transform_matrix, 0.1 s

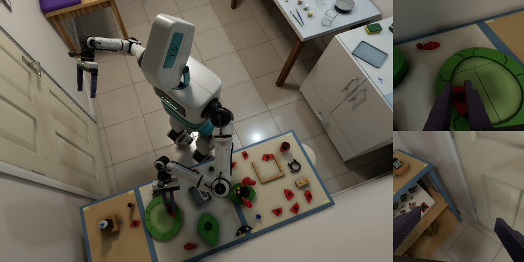R 368 -429 233, 68 34 -65, 12 -93 -36, 128. L 499 302 47, 50 60 -63, 77 -64 1, 21. Base. Camera 458 495 1339, -26 -28 -92, -67 74 -3
right matrix: 0.729 0.115 0.675 0.368 -0.168 -0.925 0.340 -0.429 0.664 -0.361 -0.655 0.233; gripper: 0.128
left matrix: 0.398 0.768 0.503 0.499 0.484 -0.641 0.596 0.302 0.780 0.006 -0.626 0.047; gripper: 0.021
base: 0.000 0.000 0.000

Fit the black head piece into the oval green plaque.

left matrix: 0.383 0.809 0.447 0.489 0.528 -0.588 0.613 0.320 0.758 0.002 -0.652 0.066
